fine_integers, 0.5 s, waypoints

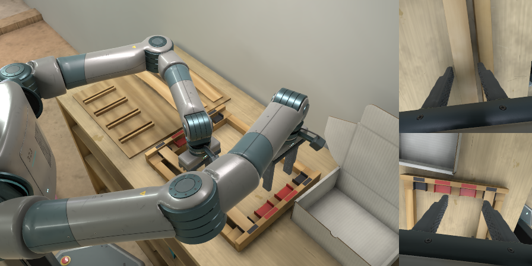R 738 -151 208, 0 0 -100, -89 -46 0, 72. L 553 -3 55, 0 0 -100, -88 -47 0, 51. Base. Camera 432 -721 1033, 12 69 -72, 97 -22 -5
73832,-15118,20842,26842,-16241,2,7203,55332,-252,5471,-26923,16113,23,5137,0,0,0

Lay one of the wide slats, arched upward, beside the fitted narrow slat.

73839,-15150,20822,26773,-16313,-84,7203,55285,277,9002,-26899,16207,33,5137,1,-2,-5
